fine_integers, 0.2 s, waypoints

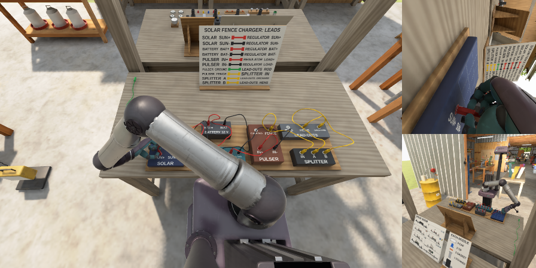R 298 344 907, -13 -78 -61, 99 -16 -1, 0, tips 15 37 107, 18 58 109, 7 45 63, -10 43 56, -22 41 51. Base. Head 0 62. Camera 6 155 1643, 47 0 -88, 0 -100 0
29832,34443,90680,18289,15664,-9063,0,1509,3679,10667,1804,5834,10947,664,4500,6288,-973,4251,5599,-2199,4150,5118,0,0,0,-8,10810

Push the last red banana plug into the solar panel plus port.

29502,34544,89806,18299,15757,-9087,0,2164,6094,8833,2411,3201,8922,666,4507,6288,-987,4195,5654,-2151,4110,5150,3,-10,-4,-7,10808
